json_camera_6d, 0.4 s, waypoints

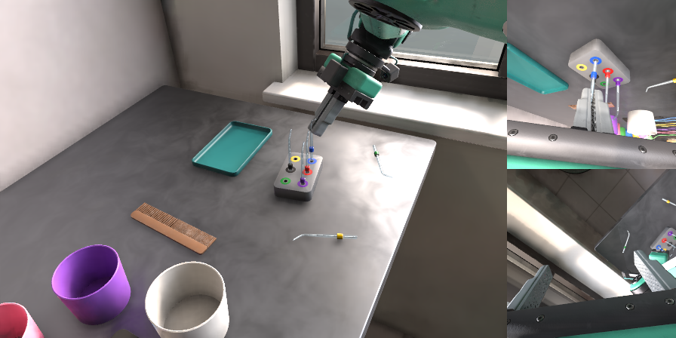R 371 -280 452, 10 78 62, -93 29 -22, 110. L 115 -76 696, -49 80 36, 35 56 -75, 3. Camera 479, -10 -78 -62
{"right": {"position": [0.371, -0.280, 0.452], "rotation": [0.346, 0.554, -0.757, -0.933, 0.289, -0.215], "gripper": 0.110}, "left": {"position": [0.115, -0.076, 0.696], "rotation": [0.801, 0.242, 0.548, 0.349, 0.555, -0.755], "gripper": 0.003}}

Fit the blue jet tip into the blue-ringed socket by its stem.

{"right": {"position": [0.371, -0.280, 0.452], "rotation": [0.346, 0.555, -0.756, -0.933, 0.288, -0.216], "gripper": 0.110}, "left": {"position": [0.116, -0.071, 0.699], "rotation": [0.801, 0.242, 0.548, 0.349, 0.556, -0.755], "gripper": 0.000}}
